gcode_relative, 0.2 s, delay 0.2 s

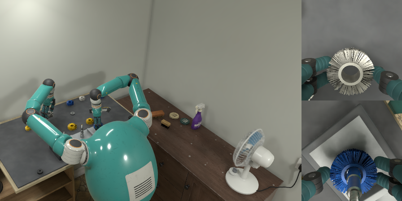R 320 -88 96, -5 -7 -100, -83 56 0, 55, tips 0 -36 146, 12 36 146, -12 36 146. L 612 104 85, 9 4 -100, 54 -84 2, 50, tips 0 33 145, 12 -33 146, -12 -34 147. Base. Camera -915 769 1323, 57 -61 -56, -67 -73 11

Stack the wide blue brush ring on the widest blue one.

T1 G91 G1 X16.3 Y-0.6 Z30.0 A-0.7 B0.4 C5.3 S65.8
T2 G91 G1 X-40.6 Y2.7 Z17.2 A0.1 B0.1 C13.9 S35.0
